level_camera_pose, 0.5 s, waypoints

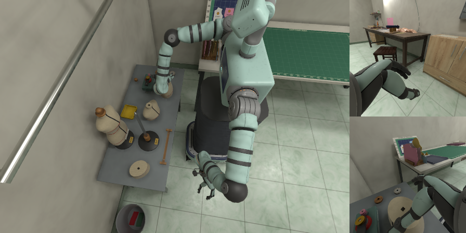R -104 939 796, -43 66 62, 84 5 54, 81, tips 13 -27 94, 18 105 94, 4 106 95. L 134 1018 40, -41 68 -61, -83 0 56, 40, tips 13 -13 105, 18 -66 105, 4 -66 106. Base. Camera 1134, -2 89 46, 100 2 0
R474735449457566562584505554081t500500500i500500500m500500500 L534755260459568439417500556040t500500500i500500500m500500500 B500500500

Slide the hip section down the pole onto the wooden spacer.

R476752450466566568591505540081 L533754260459568439417500556041t500501500
